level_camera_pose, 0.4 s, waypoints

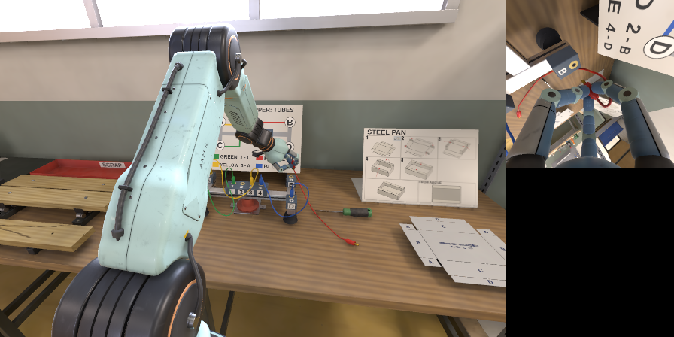R 138 407 797, 62 69 38, 53 -72 44, 8, tips 0 -9 144, 13 4 146, -12 5 145. Base. Camera 578, -1 47 88, 100 3 0
R535602449562569538553428544008t500500500i500500500m500500500 B500500500

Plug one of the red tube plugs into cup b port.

R534604450562568539553427543000t500501499i491498496m508498496
